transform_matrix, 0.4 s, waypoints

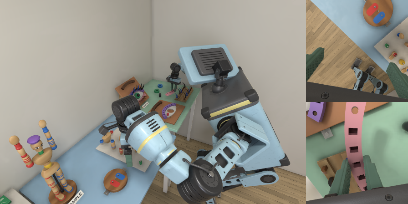R 447 -441 844, 1 -1 -100, 94 -35 1, 23. L 501 427 998, 1 0 -100, 34 -94 0, 110. Base. Camera 299 818 1492, 22 -82 -53, -97 -26 -1
right matrix: 0.350 0.937 0.009 0.447 0.937 -0.350 -0.013 -0.441 -0.009 0.013 -1.000 0.844; gripper: 0.023
left matrix: 0.940 0.340 0.013 0.501 0.340 -0.941 0.003 0.427 0.013 0.002 -1.000 0.998; gripper: 0.110
base: 0.000 0.000 0.000

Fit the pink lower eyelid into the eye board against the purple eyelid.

right matrix: 0.263 0.965 0.012 0.405 0.965 -0.263 -0.003 -0.298 0.000 0.012 -1.000 0.840; gripper: 0.000
left matrix: 0.940 0.340 0.013 0.500 0.340 -0.941 0.002 0.427 0.013 0.002 -1.000 0.997
